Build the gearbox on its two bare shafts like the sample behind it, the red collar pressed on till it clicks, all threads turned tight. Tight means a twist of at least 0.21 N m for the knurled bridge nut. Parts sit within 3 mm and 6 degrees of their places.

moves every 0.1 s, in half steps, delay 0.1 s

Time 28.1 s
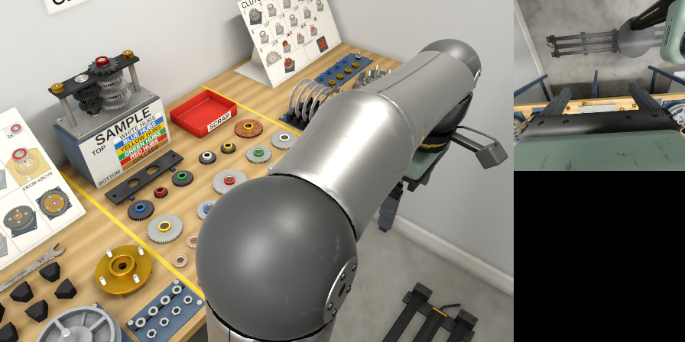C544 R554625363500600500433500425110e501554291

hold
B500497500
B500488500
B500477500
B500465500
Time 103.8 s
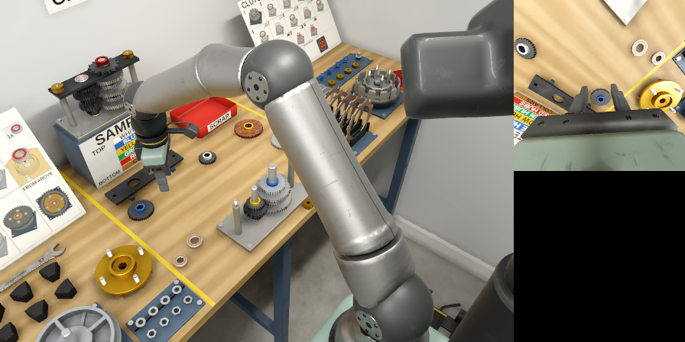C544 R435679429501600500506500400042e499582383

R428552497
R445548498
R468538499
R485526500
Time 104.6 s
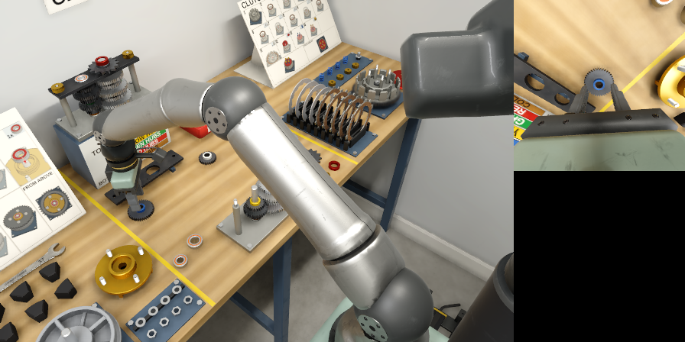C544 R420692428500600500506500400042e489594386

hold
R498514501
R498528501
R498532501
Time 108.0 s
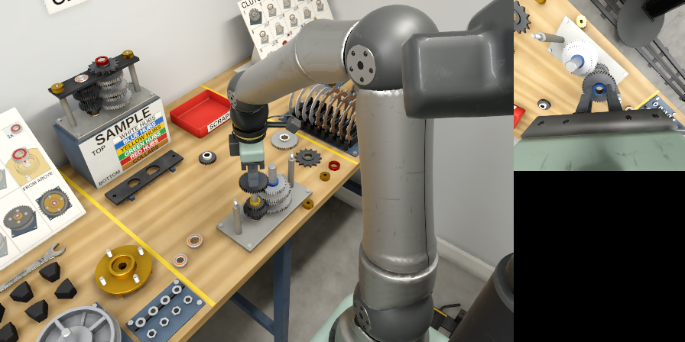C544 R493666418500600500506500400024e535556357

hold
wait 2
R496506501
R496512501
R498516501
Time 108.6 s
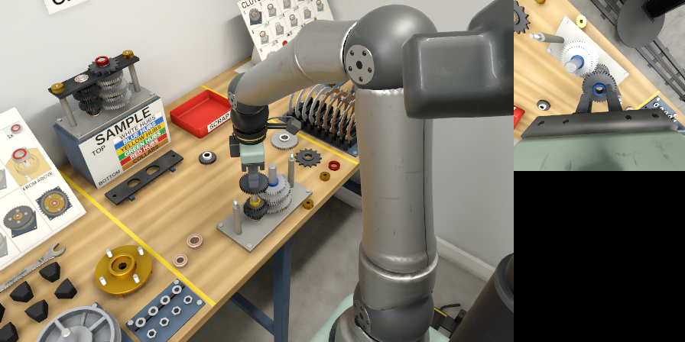C544 R493668419500600500506500400024e535556358

R500516500
R500524500
R498532501
R498538501
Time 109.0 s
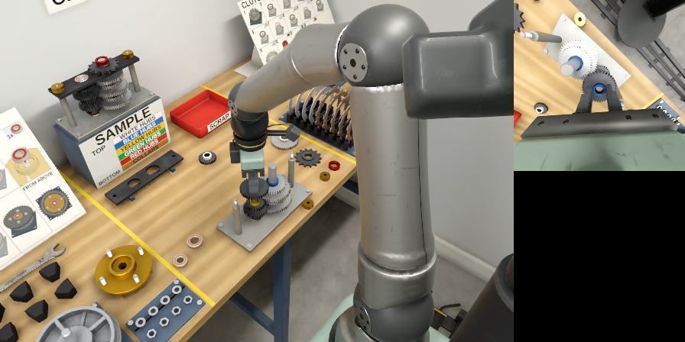C544 R493674419501600500506500400024e533558362

R498538501
R498530501
R498520501501500502513
R498510501
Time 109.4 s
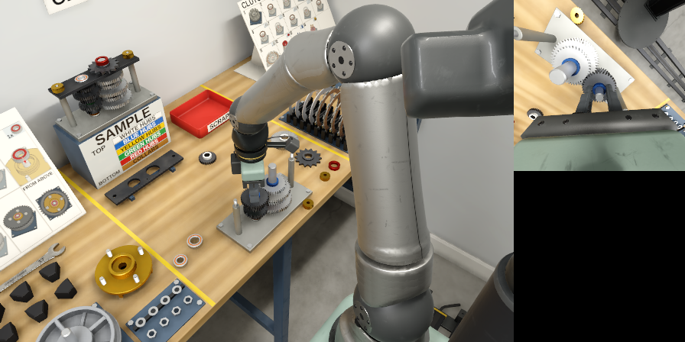C544 R493680419500600500506500400030e531559366

hold
hold
hold
hold
R492486500
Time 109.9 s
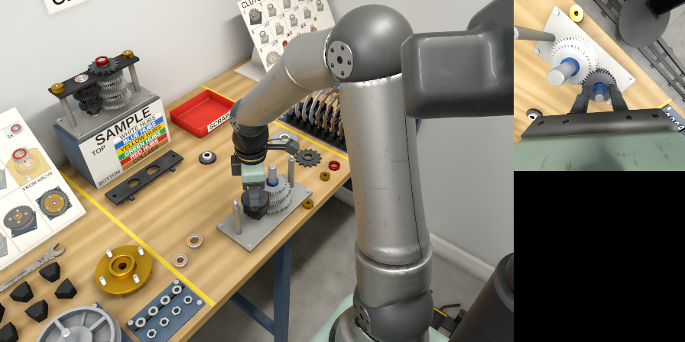C544 R492681419500600500506500400037e531559366

R483470499
R475456501
R472448511
R480460531
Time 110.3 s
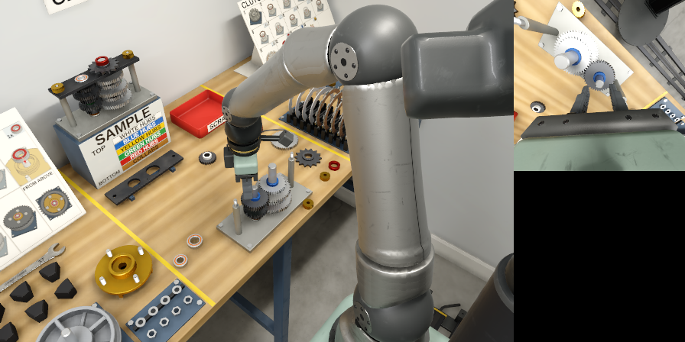C544 R487672420500600500506500400037e532558362

R491480555500500500509
R499496582
R502504598
R504512605
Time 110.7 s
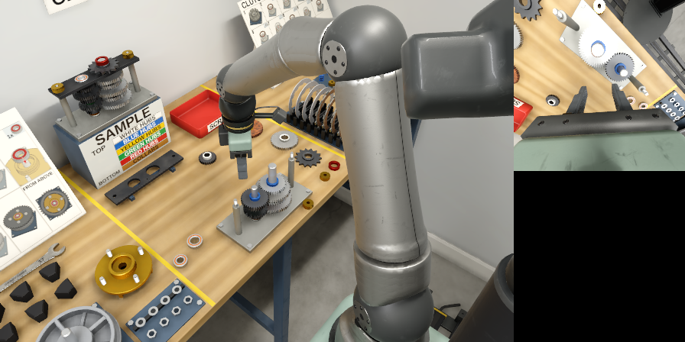C544 R486669436500600500506500400046e529563372

R506514605500500500500
R512516603
R518520601
R524522599
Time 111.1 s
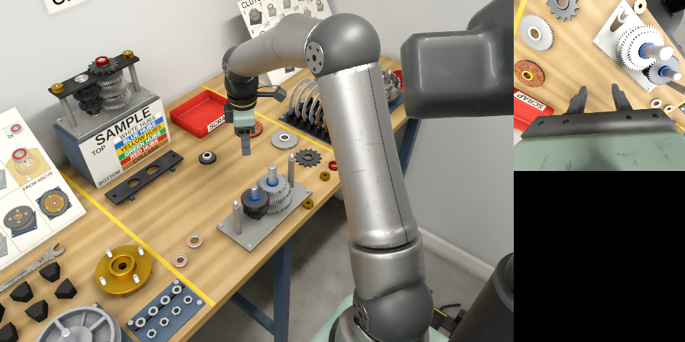C544 R489673459500600500506500400046e527573389

R533524597
R544528591
R554532584
R564536575
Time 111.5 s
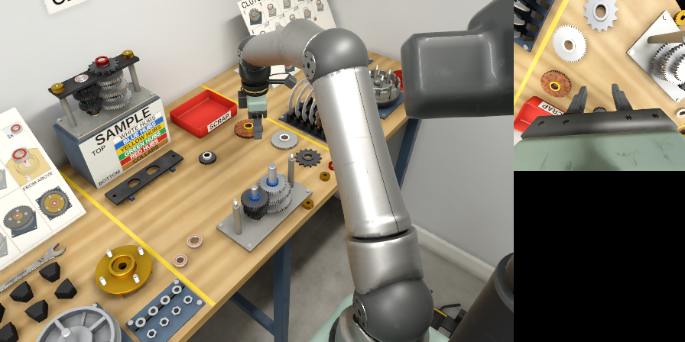C544 R498679480500600500506500400046e529586403

R570540565
R564542552
R553542536
R534536521
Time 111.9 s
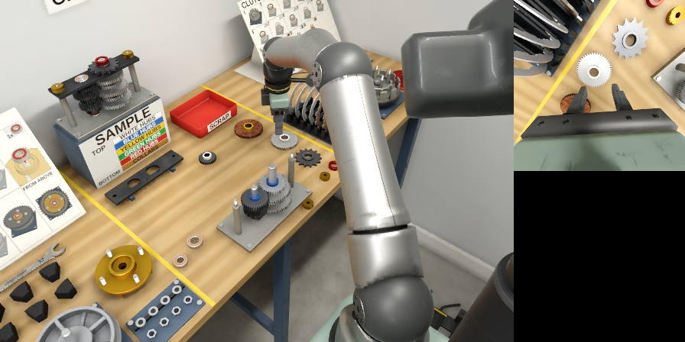C544 R512689492500600500506500400046e534596411

R516526510
R505512503
hold
hold
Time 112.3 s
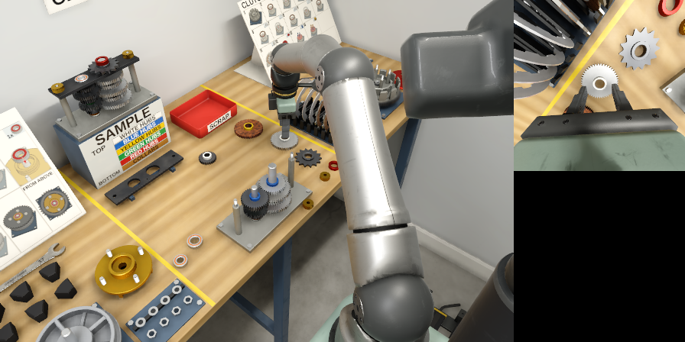C544 R514692493500600500506500400046e535598413

hold
hold
hold
hold
R499502498
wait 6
R501514502
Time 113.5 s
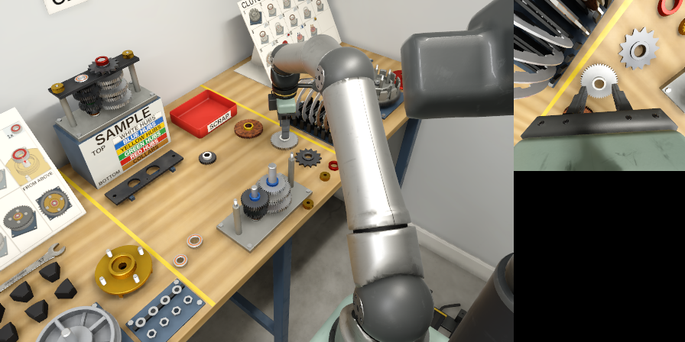C544 R514692493500600500506500400046e535597413

R501528502
R501532502
R500526500
R500516500
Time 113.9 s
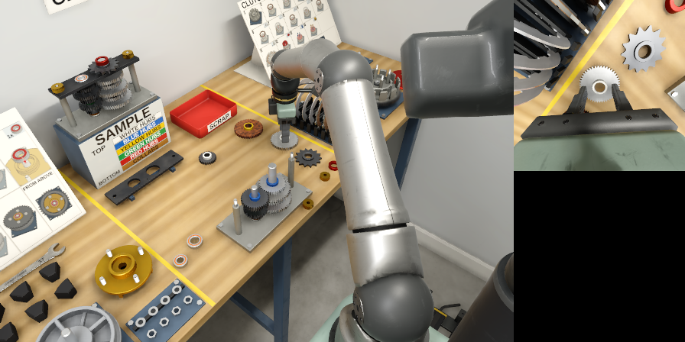C544 R514698493500600500506500400046e535600414

hold
hold
R500500500500500500472
hold
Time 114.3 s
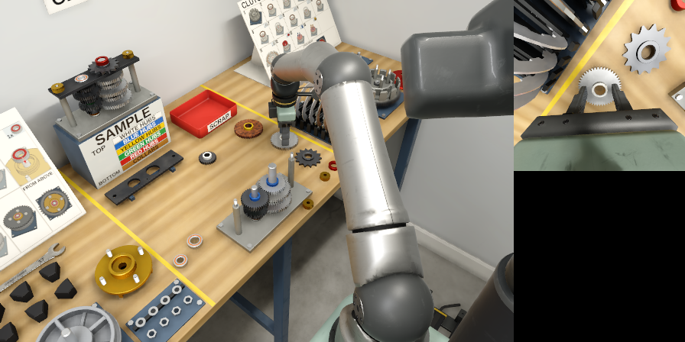C544 R514699493500600500506500400045e535601414

hold
hold
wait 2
R499484498
R500466494
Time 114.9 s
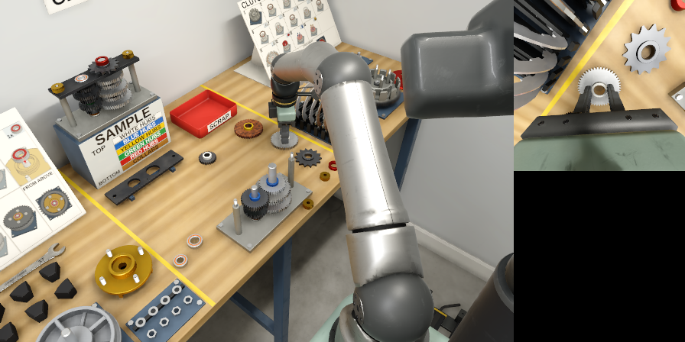C544 R514699493500600500506500400029e535600414

R497440484
R495418470
R492414452
R487422437
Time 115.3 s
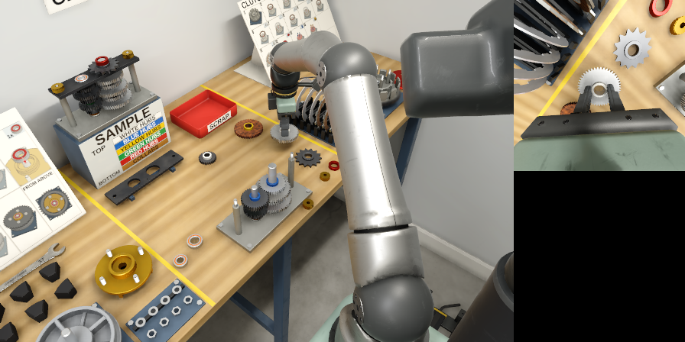C544 R514685488500600500506500400029e536588406

R486432425
R486438419
R487446414
R484452411
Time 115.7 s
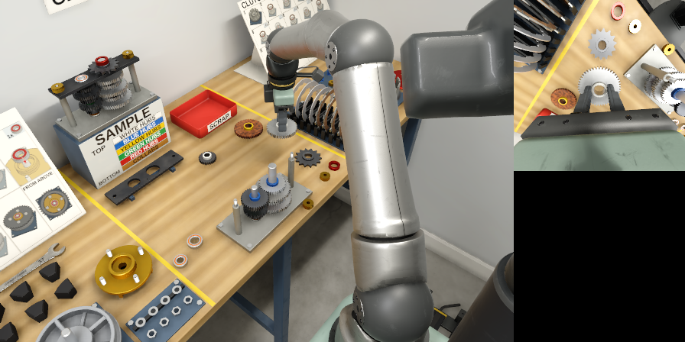C544 R511670471500600501506501400029e536573390

R483458407
R482466405
R481472403
R481476403
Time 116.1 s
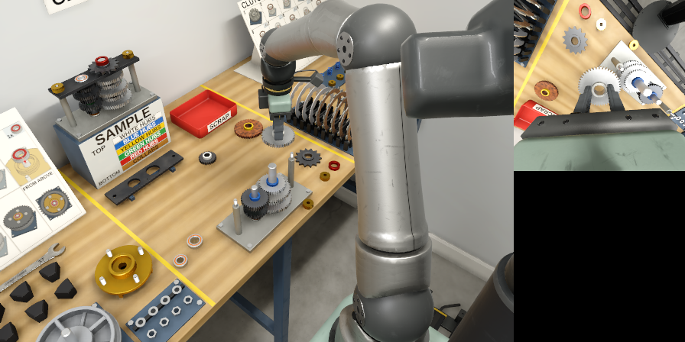C544 R507662450500600501506501400029e537562373

R484484413
R489494428
R492504452
R494508475
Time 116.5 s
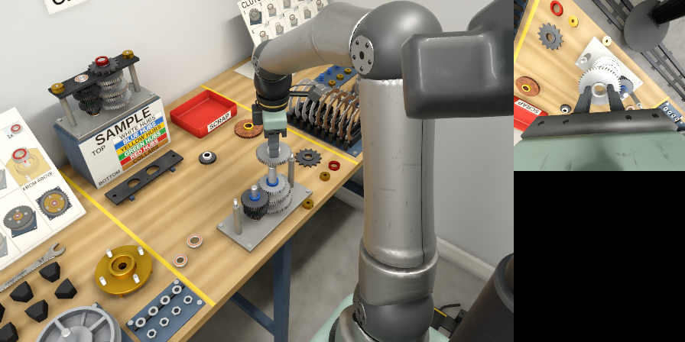C544 R504660433500600500506500400029e538557361

R497506490
hold
hold
hold
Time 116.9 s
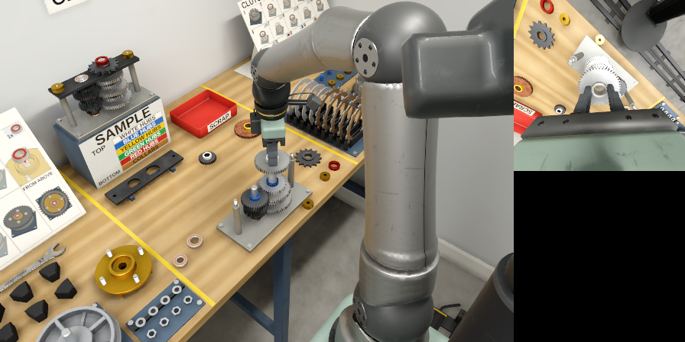C544 R504661430500600500506500400029e538557360

hold
R501504502
R499510502
R499514502
R500518500
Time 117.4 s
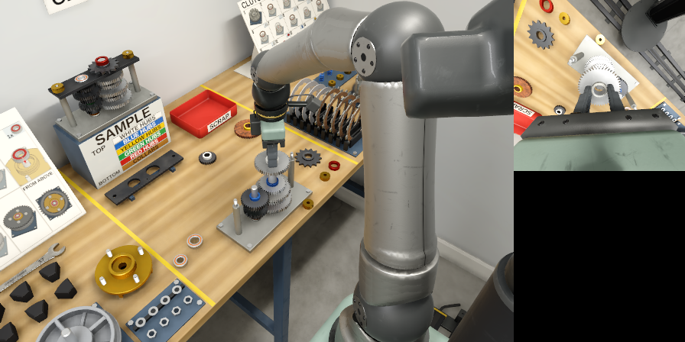C544 R503664431500600500506500400029e538557362

R500528500
R500538500
R500540500
R500536500
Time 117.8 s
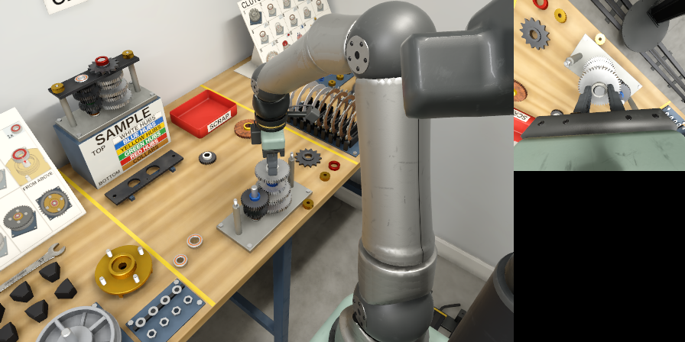C544 R504671431500600500506500400029e537559366

R500528500
R500520500500500500513
R500510500
R500502500
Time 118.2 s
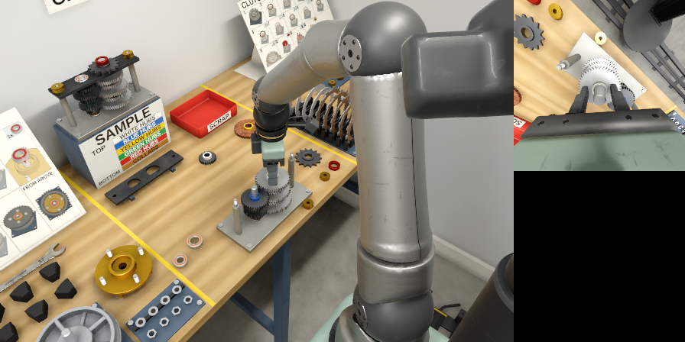C544 R504676431500600500506500400042e536560369

hold
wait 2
R492488500
R483476499
R471472502
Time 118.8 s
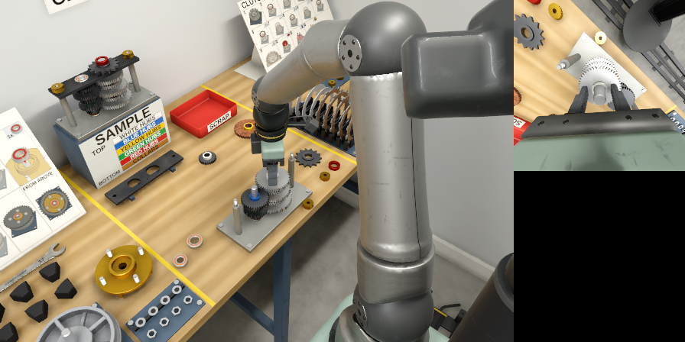C544 R502674431500600500506500400042e535559367

R461476510
R448494530
R442514549
R439528562
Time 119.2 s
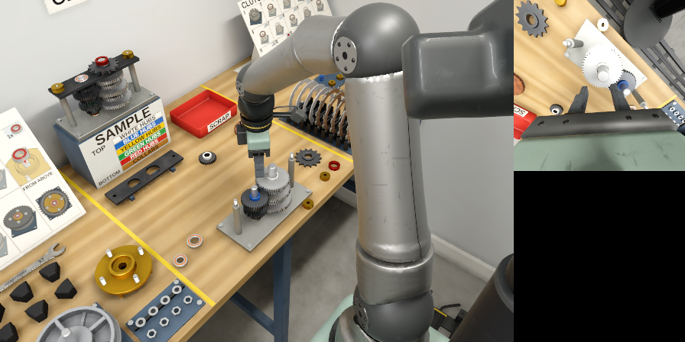C544 R493671435500600500506500400042e531563373

R441532568
R442532572
R441534574
R441532574
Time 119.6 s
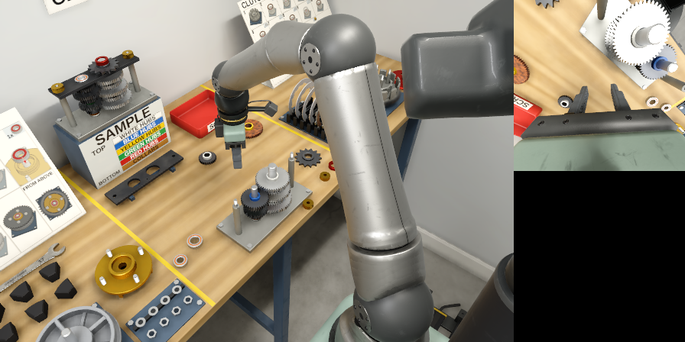C544 R479678451500600500506500400042e522575389

R443530574
R443528574
R442526572
R450528563
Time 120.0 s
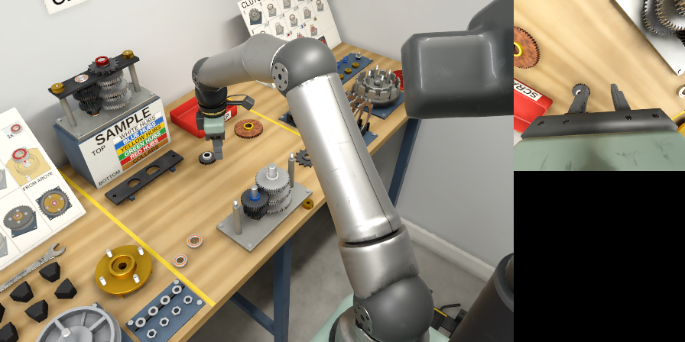C544 R466685467500600499506499400042e512591401

R462530549
R477528528
R489522512
R497512503
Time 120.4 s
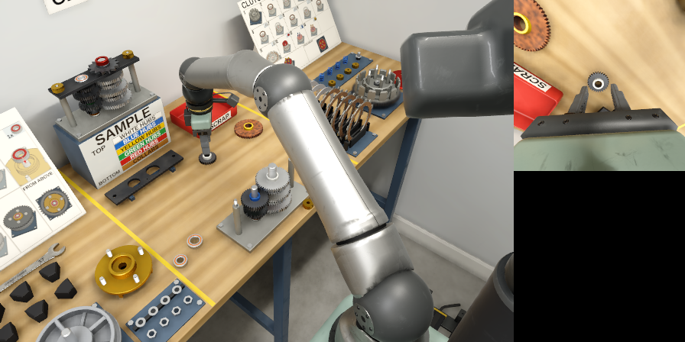C544 R458691476500600500506500400042e507602407

hold
hold
hold
hold
R500514500
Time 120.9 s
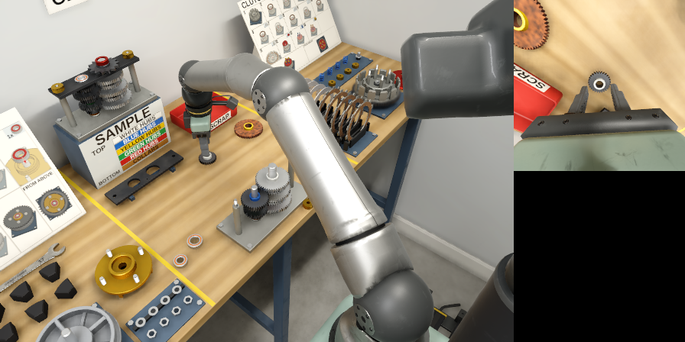C544 R458692476500600500506500400042e507602407

R502528499
R500532500
R500526500
R500516500
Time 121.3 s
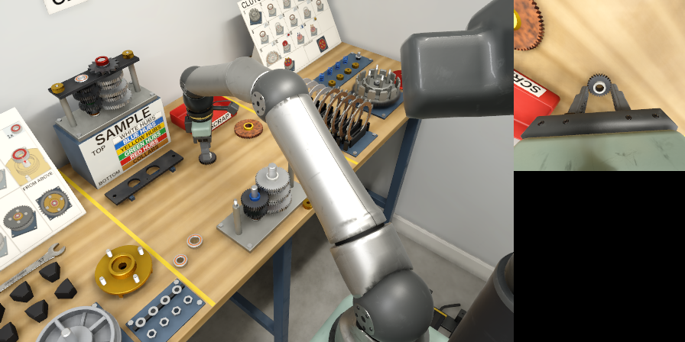C544 R458698476500600500506500400042e507605408

hold
hold
R500500500500500500471
hold
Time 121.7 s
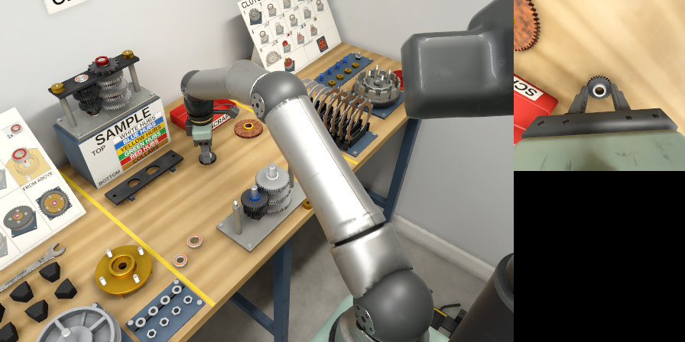C544 R459699476500600500506500400042e507605408

hold
hold
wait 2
R504484493
R509468483
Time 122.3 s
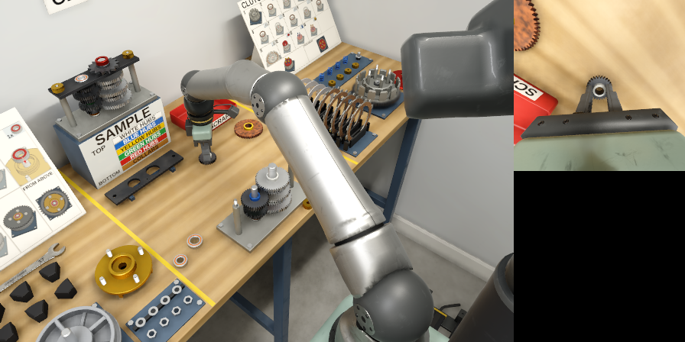C544 R459699476500600500506500400024e507604407

R523448460
R536440439
R545438426
R549444420
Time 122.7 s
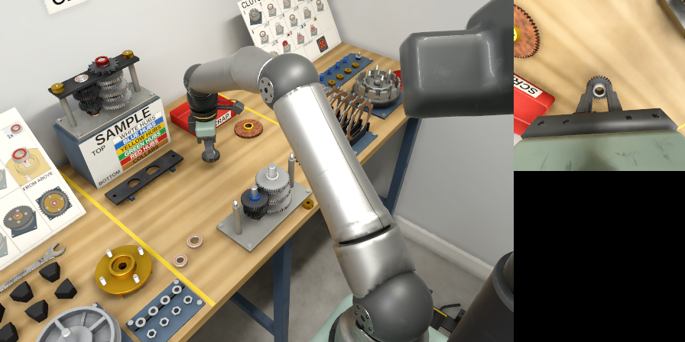C544 R465687465500600501506501400024e514586398

R551446418
R550446416
R550448416
R550450416
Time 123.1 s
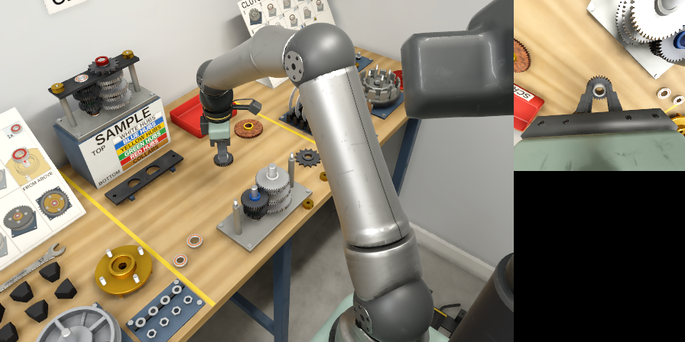C544 R476676447500600501506501400024e524569382

R551458414
R551466412
R549474419
R542482431
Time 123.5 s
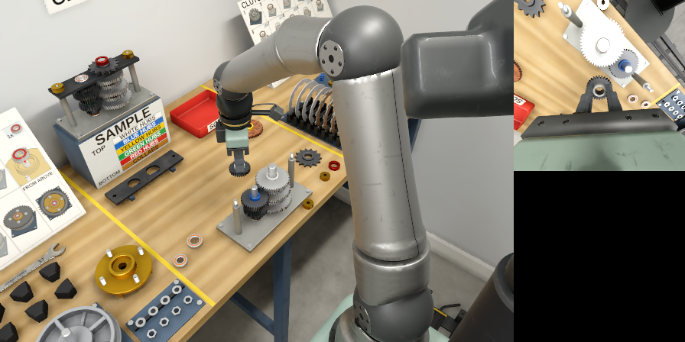C544 R487667428500600501506501400024e533558363

R530496453
R515506475
R505506490
hold
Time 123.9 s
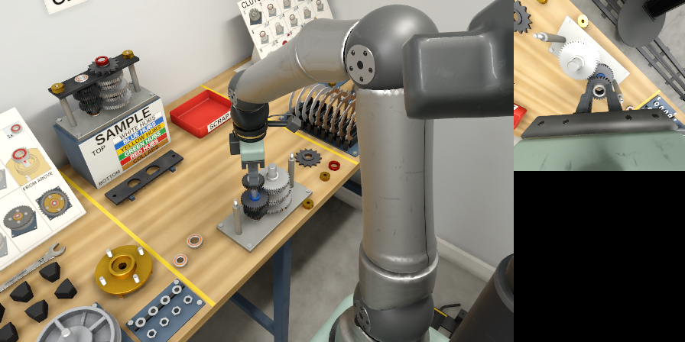C544 R493667419500600500506500400024e535556357

R500498500
hold
hold
R500506500
R500512500
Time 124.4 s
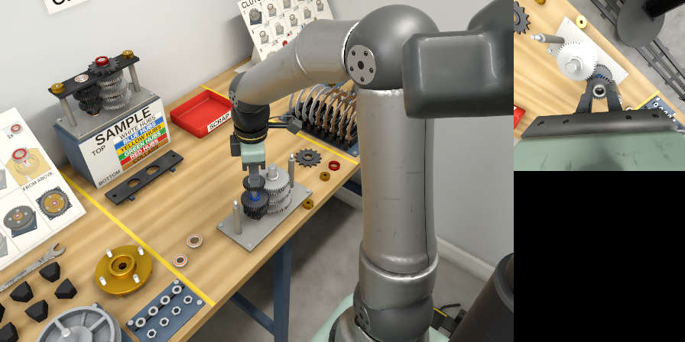C544 R493667419500600500506500400024e535556357

R500516500
R500520500
R500526500
R500528500
